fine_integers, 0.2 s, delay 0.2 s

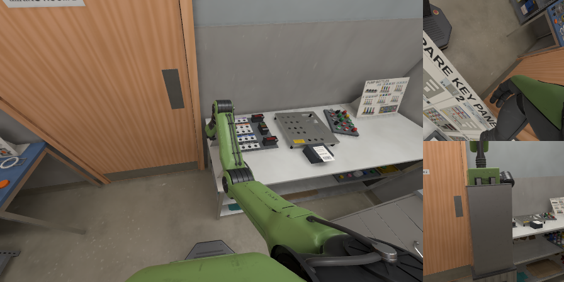R 640 -105 264, 42 -45 -78, -8 84 -53, 55, tips 15 12 125, 24 82 125, 6 82 125, -10 40 66. Base. Camera 127 -9 820, 64 -7 -76, -10 -99 0
63956,-10471,26419,-2745,26283,-7333,5497,1530,1158,12463,2376,8159,12539,614,8151,12512,-1024,4046,6601,0,0,0

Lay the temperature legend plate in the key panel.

62336,-7451,30344,-962,27034,-6505,7981,1531,-42,12463,2378,9451,12541,614,9451,12512,-1023,4046,6611,0,0,-1
